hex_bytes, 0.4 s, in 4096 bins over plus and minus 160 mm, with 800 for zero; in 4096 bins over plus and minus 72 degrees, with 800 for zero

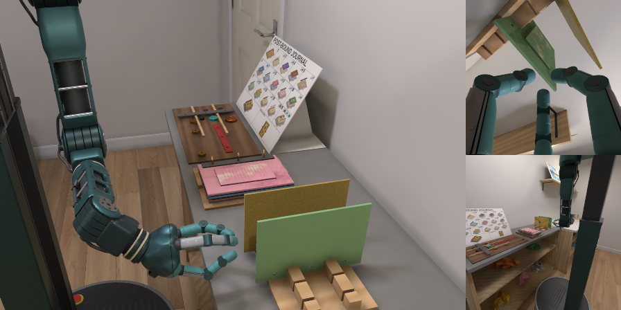R -9 526 591, 99 1 17, -6 -92 39, 24, tips 0 -21 152, 17 10 152, -18 10 153. Base. Camera 630, 0 49 87, 100 0 0

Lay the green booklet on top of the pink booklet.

7787B57F47CF84178FD56800800800800800800800800800800800800
